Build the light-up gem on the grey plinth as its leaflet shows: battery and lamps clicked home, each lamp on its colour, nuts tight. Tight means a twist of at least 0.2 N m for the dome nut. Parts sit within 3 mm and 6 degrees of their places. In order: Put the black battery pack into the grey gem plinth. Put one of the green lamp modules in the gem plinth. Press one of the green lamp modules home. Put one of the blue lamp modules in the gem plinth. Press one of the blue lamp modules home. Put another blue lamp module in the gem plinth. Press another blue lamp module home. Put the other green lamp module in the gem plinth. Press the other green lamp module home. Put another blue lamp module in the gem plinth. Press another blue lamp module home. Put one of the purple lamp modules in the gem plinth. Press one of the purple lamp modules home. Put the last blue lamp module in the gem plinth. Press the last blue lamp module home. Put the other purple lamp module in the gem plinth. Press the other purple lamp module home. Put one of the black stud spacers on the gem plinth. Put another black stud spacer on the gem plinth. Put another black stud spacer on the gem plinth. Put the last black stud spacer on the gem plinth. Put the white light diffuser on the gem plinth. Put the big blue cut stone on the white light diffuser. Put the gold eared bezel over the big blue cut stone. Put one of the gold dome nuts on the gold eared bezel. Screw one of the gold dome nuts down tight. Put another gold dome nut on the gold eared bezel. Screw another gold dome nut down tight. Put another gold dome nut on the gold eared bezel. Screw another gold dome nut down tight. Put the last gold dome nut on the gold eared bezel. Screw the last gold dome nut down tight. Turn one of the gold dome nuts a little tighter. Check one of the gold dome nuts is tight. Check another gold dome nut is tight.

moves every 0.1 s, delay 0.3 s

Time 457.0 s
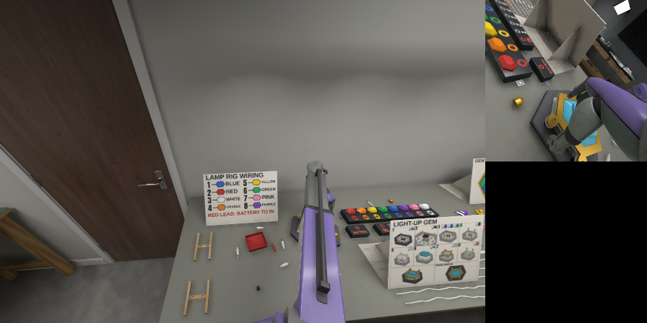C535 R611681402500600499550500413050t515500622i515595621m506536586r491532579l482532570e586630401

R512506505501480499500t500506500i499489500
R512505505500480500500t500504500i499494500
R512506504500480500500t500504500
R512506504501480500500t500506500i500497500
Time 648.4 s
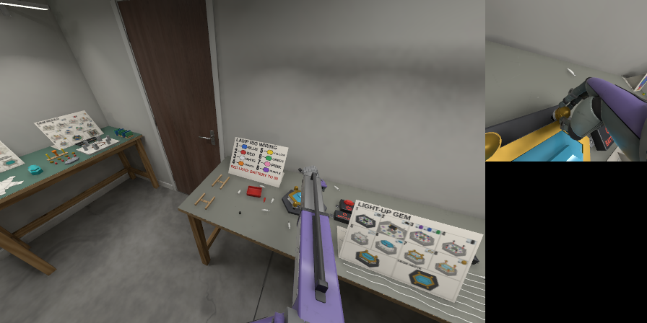C535 R615691441499600500595501530015t510534620i525561622m506567623r492530573l483531564e583638403

R499498498499532500500t515531484i495484495m496477489r500499496l500500498
R499498497499515500500t515531484i496485495m495476488r500499496l500501498
Rt518531484r500500496
hold
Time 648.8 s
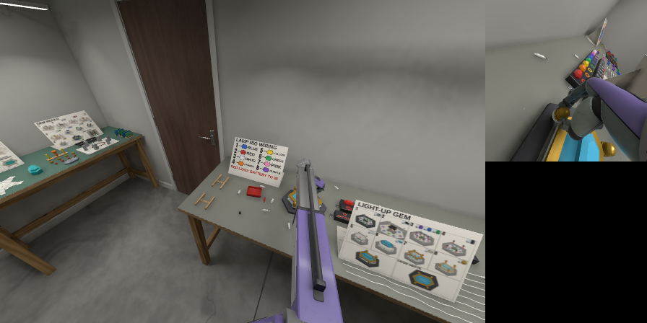C535 R615691441500600500595500468015t508534620i525561622m511566623r492529569l484530560e581638420

Rt518531483i495483494m500481491r500500497l500501499
Rt509517493i497491497m501491496r500500499
R499499499500500500500t498500500i499499500m501501501r500500501l500500501
R499499500500498500500t498499500m499502501l500499501
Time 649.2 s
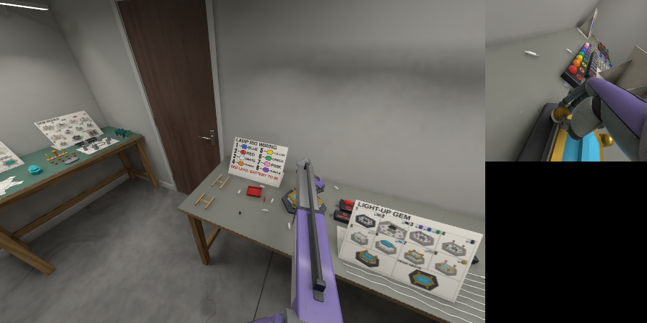C535 R615691441500600500592500462013t510534620i526562623m504562622r492528566l483531557e581638424

R500499501500496500500i500498499m500502500
R500500500500484500500t499499499i500498499m500502499
R500500499501464500500
R499499498501448500500t500495500i500503500m500505500l500500501
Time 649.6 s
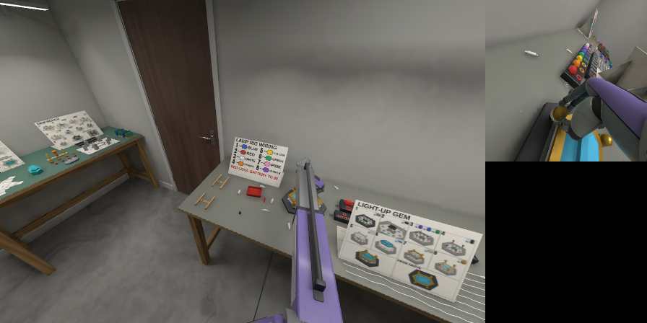C535 R615691441500600499593500463018t509532621i526566623m505565623r492528567l483531558e581638424

R499498498501441500500t504492501i499507500m500507500r500501504l500499504
R499498499501439500500t505493501i498508500m501506500r500501506l500501508
R500499499501439500500t505496501i498504500m501502500l500501506
R500499499501439500500t503499501i499500500m501498500l500501504
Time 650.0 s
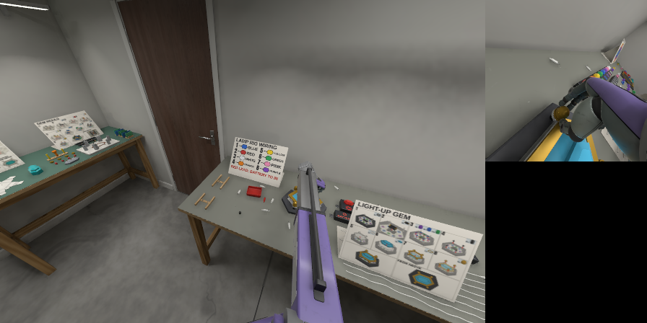C535 R615691441499600499599501511023t508529620i526566623m505569622r492528567l483530558e581638413

R501499498501439500500r499501503l499502505
R502498499502451500500r499501503
R502497499503472501500t501501500r500501503
Rr500501502l500501502
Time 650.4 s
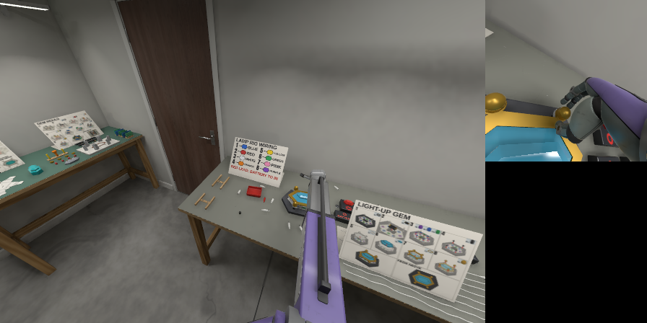C535 R615691441500600498561502580033t514524622i524571623m506572622r492529573l483531565e589638396

R499499499501499501500r500501502
Rl501500502
Rl501500501
Rt500501500m500499500l500500501
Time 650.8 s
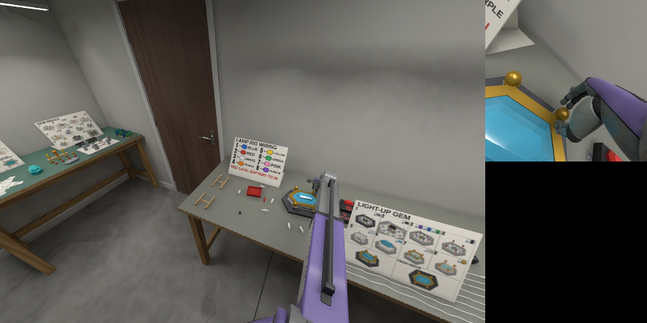C535 R615691441500600500530500595031t515524622i524571623m507571622r492531577l481533569e599638391

Rt500505500i499497500m500496500l500500501
Rt500508500i499494500m500492500
Rt500510500i500491500m500490500
Rt500504500i500490499m500498500
R500499499t501506498i500500499m499497499r500500499
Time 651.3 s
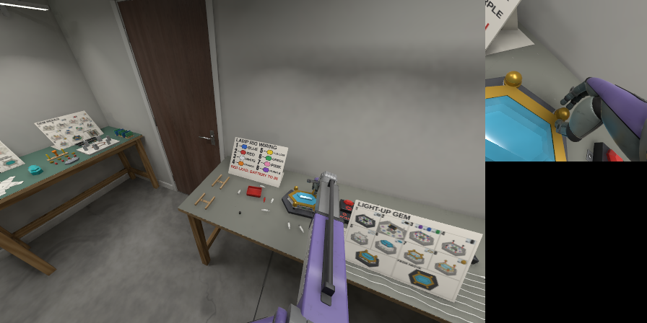C535 R615691441500600500530500595027t515527622i524569623m507568622r491531578l482532570e599638391

Rt502520491i498496498m499490495r500499496l501499497
Rt503525489i498494498m499486494l502499496
Ri499492498r500499496
R500499500500501500500t503525488i499490497m500485493r500499496l502500496
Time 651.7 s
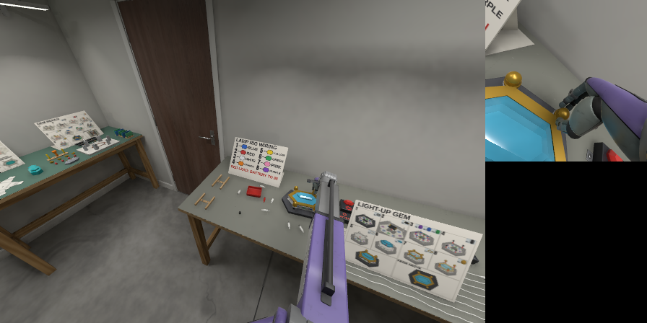C535 R615691441500600500530500595019t515530622i524563622m506566623r491531578l482532570e599638391

R500499500500505500500t504528486i498489496m500483492r500499496l501499496
R500499500500519500500t504531484i498487496m499482491r500499496l501499496
R500499500500534500500i498488496r500499496l501499496
R500499500500545500500m499481491r500499496l501500496
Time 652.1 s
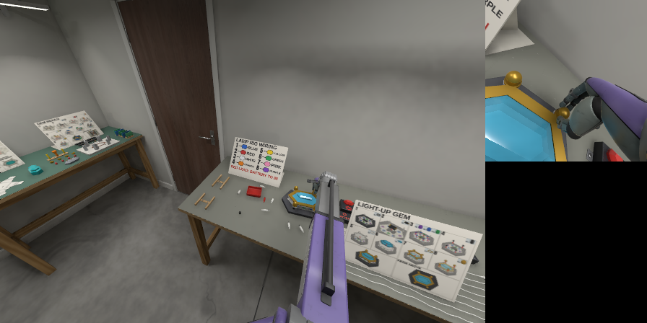C535 R615691441500600500531500595016t515532621i524563622m506565623r492530574l483531565e599638391

R501499500500550499500t509530484r500499496
R502499499499550499500t509532484i497488496m500476489r500499496l500500498
R502500498499551499500t509530485i497488497r500500496l500500498
R502500498499551499500t511530485m496474488r500500496
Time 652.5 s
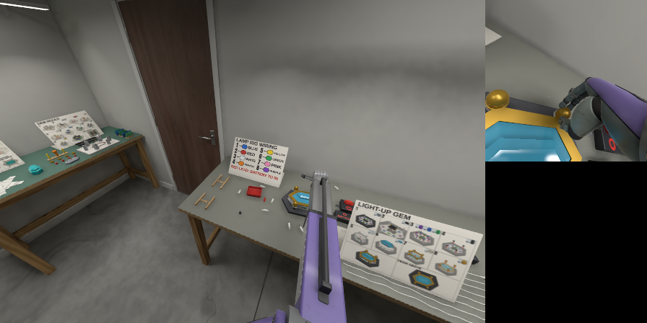C535 R615691441499600500569501572014t512535620i524561621m506567623r492529569l484530560e591638394

R502500496499551499500m492473487l500501499
R502500495499551499500t514529485i498492497m493471486r500500497
R501501493499548500500t507525486i499496498m494470484
R499501494498532500500t500522488i499492497m493475490
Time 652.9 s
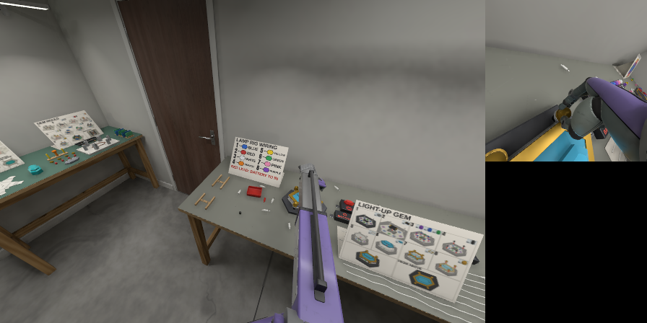C535 R615691442499600501599501514011t511537620i523556621m510569624r492528566l483530557e582638408

R496499495498515501500i498488496m495478491
hold
R493499496499501501500t498516490i497485495m495479490
Rt497515491m494480491
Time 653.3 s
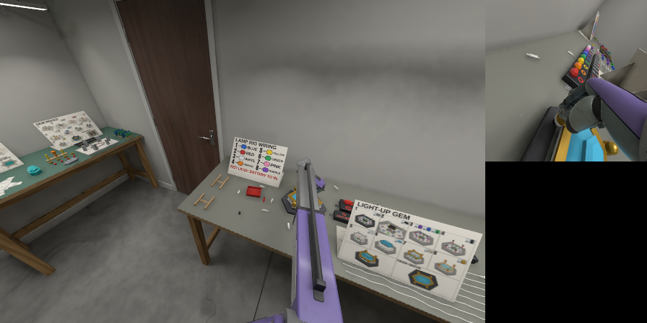C535 R616691441501600501593500463000t522551615i524559621m510562623r492528564l483531556e581638423

Rt497512493i498487496m495481492
Rt497511494
Rt496506497i498491497m498484493r500501500l500500502
R493500497500499501500t494490503i499501500m500496497r499501506l500500508
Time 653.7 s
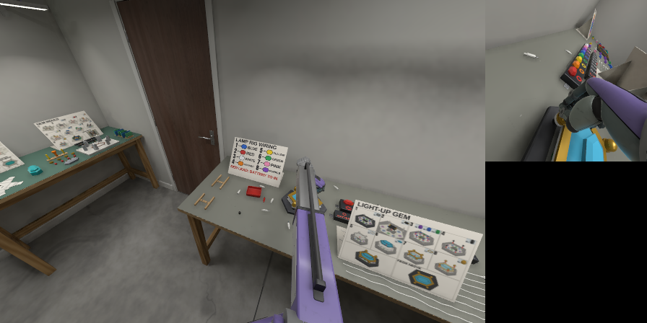C535 R616691441501600500592499461000t522551615i524559622m507564624r492528564l483531556e581638424

Rt493475506i501510501m500506498r499502511l500501509
Rt492471507i500512501m500508499l500500508
R496500498499498501500t491470506m499506499r500502506
R498500499500495501500m500503499r500501503l500500502
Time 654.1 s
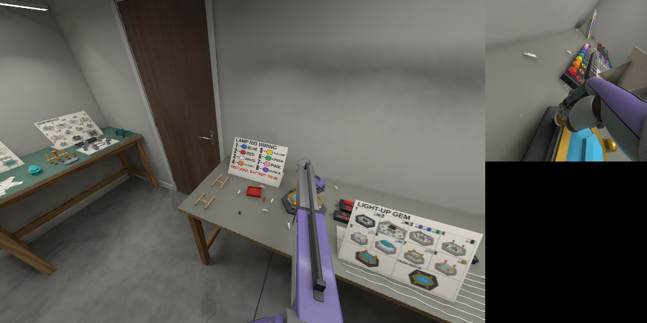C535 R616691441501600500592499462000t523551616i524560622m507564624r492529566l483531558e581638424

R500499499500480501500t499496500r500501503l500501502
R500499499500460501500t501503500m500499500l500501505
R500498498500445500500r500500501
R499498499501440500500
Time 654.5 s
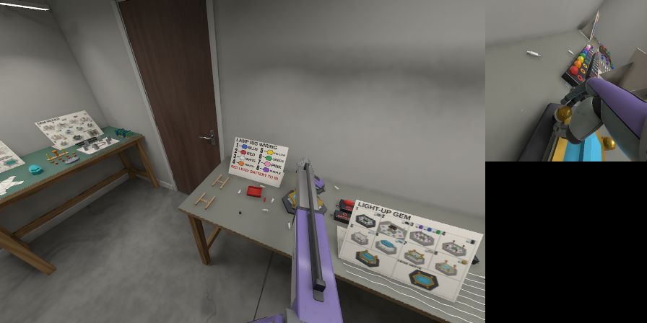C535 R615691441500600500594500466040t514518623i524572623m506574623r491531577l483531566e581639424

R499498499501439500500
R500499499501439500500
R500499498502439500500
R501499498502440501500
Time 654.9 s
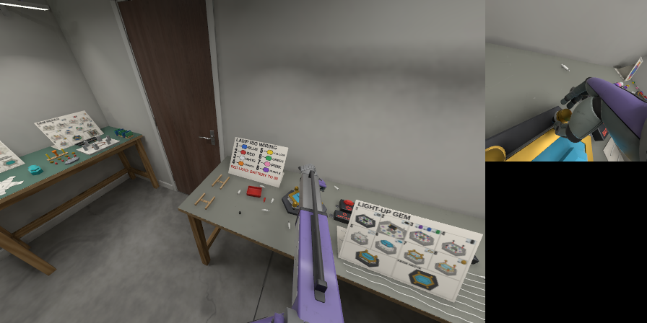C535 R615691441499600499594501535035t515522623i524572623m506573623r491531579l482532570e582638407

R501498499502456500500
R501497500502477500500
R500498500
R500499499501499501500t500500499
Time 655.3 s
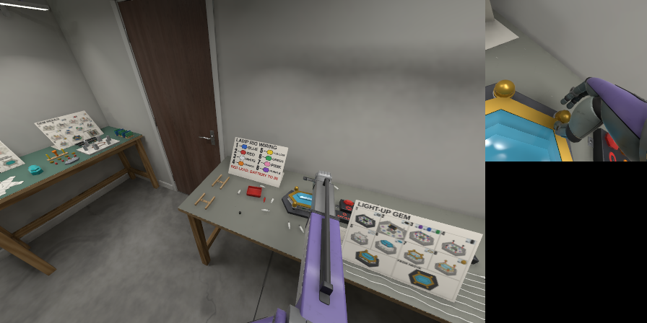C535 R615691441500600498541502591035t515522623i524572623m506573623r491531579l482532570e594638393

hold
hold
hold
hold
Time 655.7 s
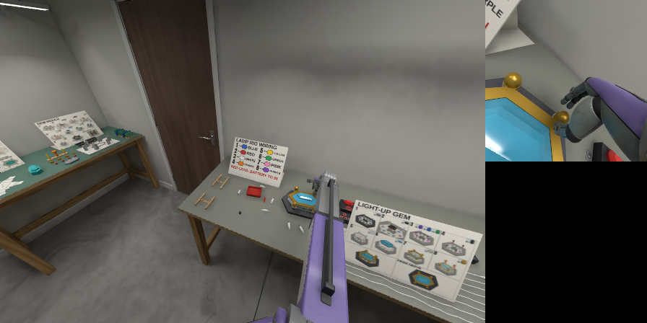C535 R615691441500600500530500595035t515522622i524572623m506573623r491531579l482532570e599638391

hold
R500499496t500503500i500495500m500496500
R500500493t500507500i500491500m500493500
Rt500510500i500489499m500490500
Rt500511500i500493499m500489500
R500499499t500509500i500495499m500497500
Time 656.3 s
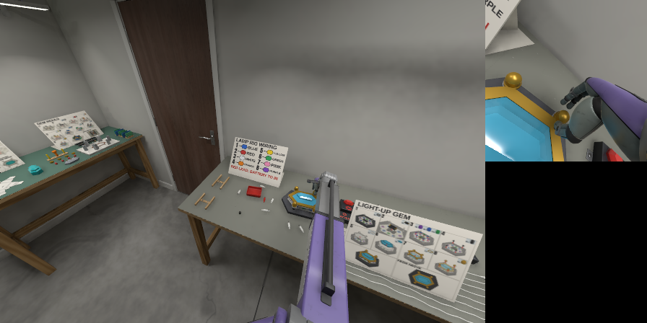C535 R615691441500600500530500595032t515523622i524570623m506571623r491531579l482532570e599638391

Rt500505498i499498500m500496498l500501500
R500499499500501500500t502519492i498491498m499489494r500499496l500500498
R500499499500505500500t504530484i497484495m499481491l501499496
R500499499500519500500t504533482i497482494m499480490r500499496
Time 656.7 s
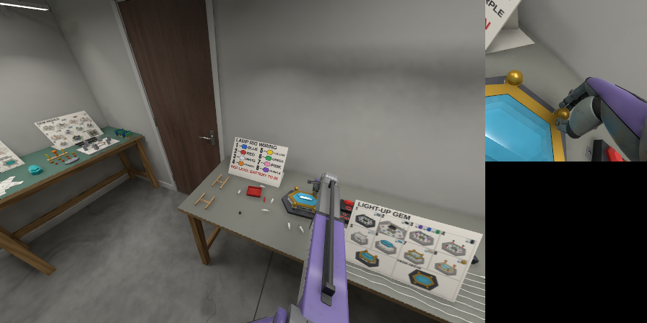C535 R615691440500600500530500595019t515530623i524562623m506565624r491531579l482532570e599638390

R500499499500534500500t504534482i497482494m499480491r500499496l502499496
R500499499500545500500i497482494m499479491r500499496l502500496
R500499499499549500500t509533483m500479490r500499496l501500496
R501498499499551500500t512532483m501478489r500499496l501499496
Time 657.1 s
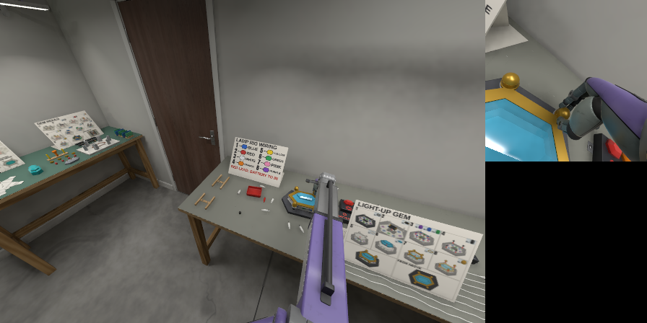C535 R615691439500600500544500590015t513532621i524561622m506564623r492530575l483531566e597638390

R502499498499551499500t511531484i497486495m500475488r500499496l500499496
R503499496499551499500t509528486i497489496r500499496l500500497
R503500496499551499500t508525488i497491497m504474487r500499496
R502502496499551500500t499517493i498497499m499478490r500499496l500501498
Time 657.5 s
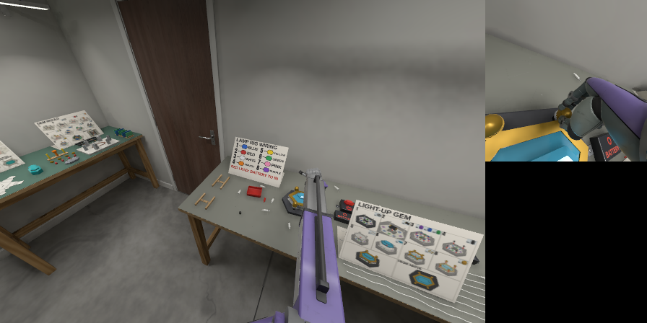C535 R615691440499600500585501553012t512535620i524556621m504567624r492529572l484531562e585638398

R501503495499548500500t496511496i498500500m496480491r500500496
R500502494498532500500t496508497i499502500m496482492
R498501493498515501500t497507497i500502501m498484494r500500497
Rt497506497i500504501m499485494r500501497
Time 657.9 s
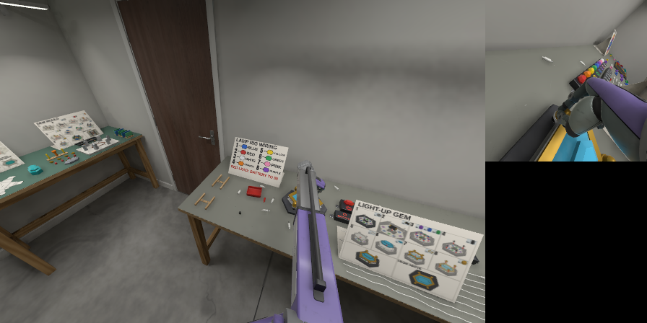C535 R616691440500600502598500481003t521541618i523550620m508568624r492528567l483531558e580638414

Rt497508497
R497501494
Rt498508497i500499499m499487496r500500499
R497501494499501501500t500502499i500499500m500496499r500499500
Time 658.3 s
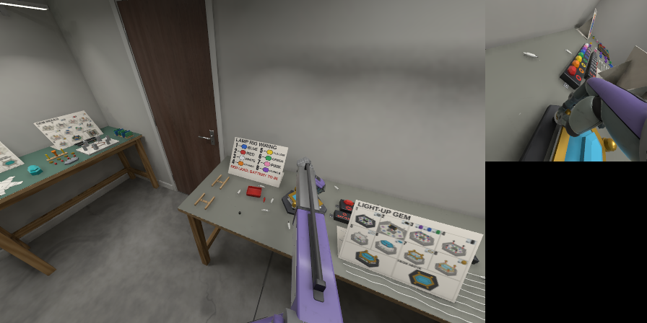C535 R616691440501600501592500462003t520541618i522550620m506568624r492528565l483531556e581638422

Rt500500499i500499500m500501500
Rt500499500i499500500
R497500495i499500500m500500499
R497493495499500501500t500499500i499501500m500500499
R496483494499498501500t500497500i500503501m500502499
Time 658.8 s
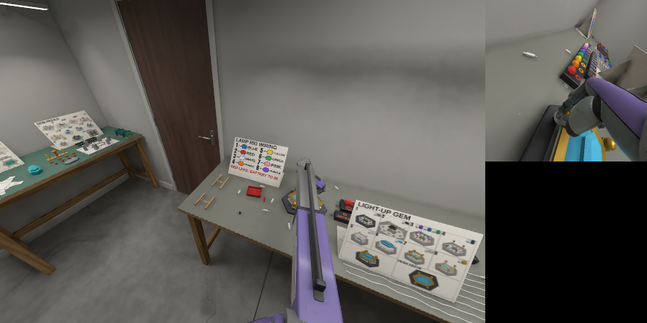C535 R616691440501600501592500461005t520540619i523551620m507569625r492528565l483531557e581638423

R493468492499494501500t498492501i500511502m499505499r500500503l500500502
R489462492500489501500t497487502i501519502m500507499r499502507l500500508
R486468492500485500500t496484502i500519501m500508499r499502507l499500506
R484479491500482500500t497484502i500513500m500508499r499501505l499501509
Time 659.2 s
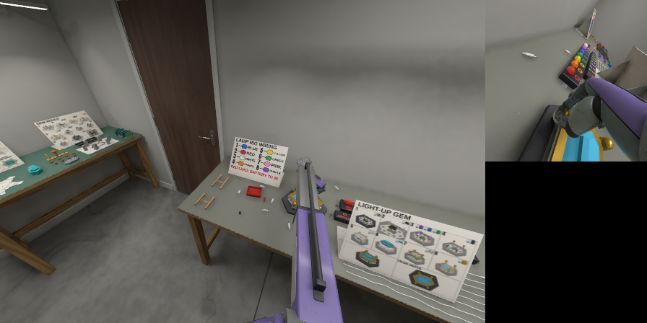C535 R616689440500600500592500461008t520538619i523553621m507571624r492528565l483531557e581636422

R483486490500480500500t498485502i500513500m500509500r500501503
R482489489500479500500t499488501i501512500m500509500r500501503l500501506
R482491489500479500500t499493500m500505500r500501503
R483492489500479500500r500501503
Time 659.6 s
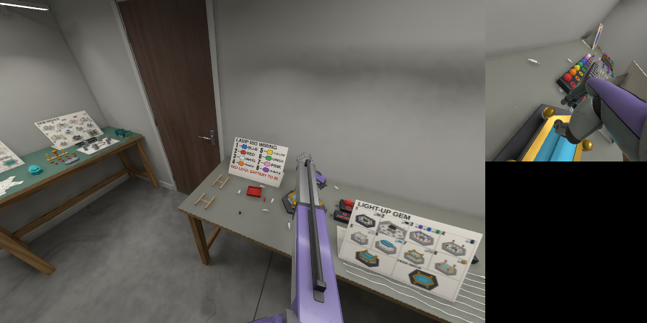C535 R611676437500600500598500479040t517522621i523573623m506580623r491530572l482531564e576626415

R483492489500479501500m500499500l500501502
R483492489500480501500m500498500
R483492489501480500500
R483492489501480500500m500498500
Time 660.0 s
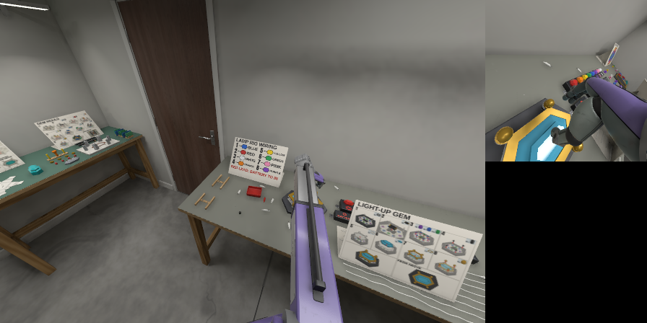C535 R604673433500600499600500507061t515511622i524585623m506588623r492531577l482532569e570623403

R483492489500479500500m500499500
R483492490500479501500
R483493490500479501500
R483493489501480500500
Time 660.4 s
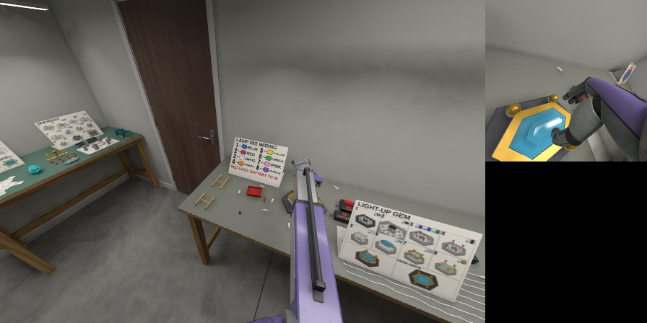C535 R598670429500600500594500534060t515510622i524585623m506586623r492531578l481532570e567621392

R483492489501480500500
R483492489500480500500
R483492489500479501500
R483493490500479501500
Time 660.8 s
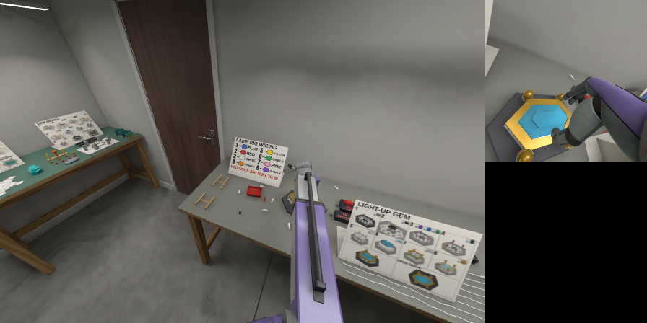C535 R591668426500600500581500558060t515510622i524585623m506585623r492531578l481532570e564618382

R483493490500480501500
R483493490500480500500
R483492489500479500500
R483492489500479501500
